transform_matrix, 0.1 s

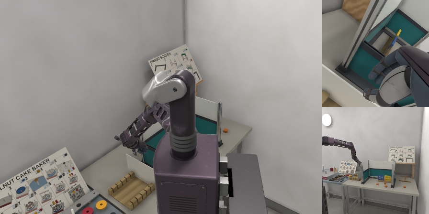R 379 -578 215, 17 -8 -98, -44 -90 -1, 16, tips 12 25 104, 17 53 105, 3 53 105, -11 54 102, -23 56 91. Base. Camera -19 534 1157, 19 -85 -50, -98 -18 -7
matrix: 0.883 -0.438 0.167 0.379 -0.431 -0.899 -0.076 -0.578 0.184 -0.005 -0.983 0.215; gripper: 0.016; thumb: 0.012 0.025 0.104; index: 0.017 0.053 0.105; middle: 0.003 0.053 0.105; ring: -0.011 0.054 0.102; little: -0.023 0.056 0.091
base: 0.000 0.000 0.000

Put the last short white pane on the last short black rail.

matrix: 0.851 -0.500 0.160 0.365 -0.494 -0.866 -0.078 -0.573 0.178 -0.013 -0.984 0.195; little: -0.023 0.055 0.091
